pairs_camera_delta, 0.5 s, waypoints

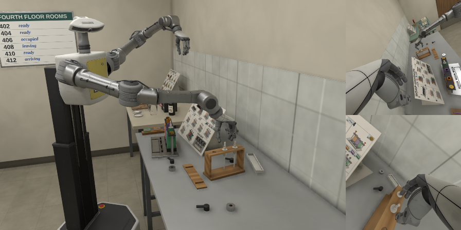R 254 115 1334, 3 96 29, 92 -14 37, 48, tips 13 19 134, 26 83 135, 7 83 135, -11 43 71. L 62 -421 1842, 2 96 29, -65 -21 73, 33, tips 14 -26 134, 25 -75 136, 7 -75 135, -11 -44 71. Base. Camera 1550, -3 -95 -30

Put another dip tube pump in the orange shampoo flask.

R: position x=+1 y=+37 z=+12 rotation rx=+0.5 ry=-0.1 rz=+0.2 grip=-14 thumb thumb_x=+1 thumb_y=+7 thumb_z=+0 index index_x=+0 index_y=-9 index_z=+0 middle middle_x=+0 middle_y=-9 middle_z=+0 ring ring_x=+0 ring_y=+0 ring_z=-1 | L: position x=+0 y=+0 z=+0 thumb thumb_x=+0 thumb_y=+1 thumb_z=+0 index index_x=+0 index_y=+0 index_z=+0 middle middle_x=+0 middle_y=-1 middle_z=+0 ring ring_x=+0 ring_y=+0 ring_z=+0 | base forward=+0 left=+0 turn_left=+0.0
